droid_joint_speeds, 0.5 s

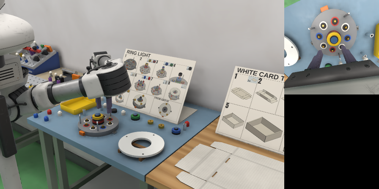R joints 65 105 -89 123 -77 83 -116, 639 -13 89, 0 0 -100, 10 100 0, 61. Torso joints 595. Base. Camera -219 -927 668, 72 58 -38, 62 -78 -2

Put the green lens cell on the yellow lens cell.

[-0.22, -0.12, -0.16, -0.75, -0.09, 0.06, -0.53, 0.44, 0.000, 0.000, 0.000, 0.000]
